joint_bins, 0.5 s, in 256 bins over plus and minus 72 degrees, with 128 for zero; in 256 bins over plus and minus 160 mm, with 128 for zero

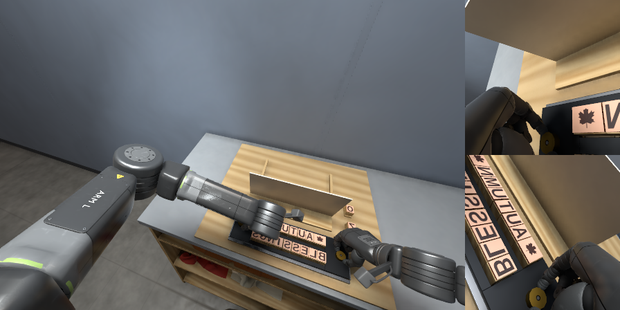R joints 77 81 -117 132 21 -39 65, 319 -282 904, 0 0 -100, 95 31 0, 10, tips 13 29 124, 16 66 125, 6 44 72, -10 40 64, -21 39 58. L joints 76 8 -108 103 44 -102 115, 388 14 905, -6 20 -98, -95 -31 0, 11, tips 15 -29 124, 15 -67 126, 6 -43 74, -10 -40 66, -21 -39 60. Torso joints 389. Base. Head 7 42. Camera 73 8 1488, 73 9 -67, 12 -99 0

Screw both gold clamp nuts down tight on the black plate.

106 96 153 131 136 38 219 0 129 129 128 128 128 128 128 128 124 128 128 124 128 128 126 144 152 107 150 101 198 65 0 128 120 126 130 136 126 128 128 124 128 128 125 128 128 125 129 128 128 128 128 128
